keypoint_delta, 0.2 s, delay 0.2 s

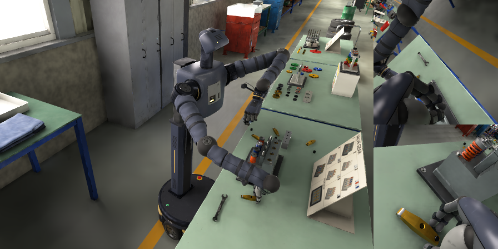R 362 958 898, 0 100 0, 15 0 99, 28, tips 15 25 124, 24 68 125, 6 68 125, -10 40 66, -21 39 60. L 361 764 1273, 0 100 0, 56 0 83, 0, tips 15 -43 124, 24 -52 125, 6 -51 125, -10 -41 60, -21 -40 55. Base. Camera 1823, 1 53 85, 100 -3 0

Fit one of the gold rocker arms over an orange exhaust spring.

R500500500502499511498499489t500505500i500495500m500495500r500500500l500500500 L500500500t501497499i500502499m500502499r500500500l500500500 B500500500
